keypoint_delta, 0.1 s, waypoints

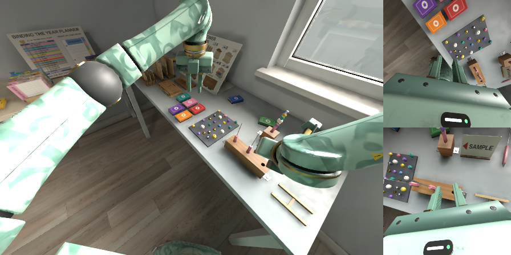R 250 362 215, 27 81 53, 87 4 -49, 28. L 10 259 428, 0 100 1, 99 0 -14, 26. Base. Camera 477, 0 74 67, 100 0 0

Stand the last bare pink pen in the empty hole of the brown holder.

R565463519496522466488524454 L499500499500500502500500502 B500500500
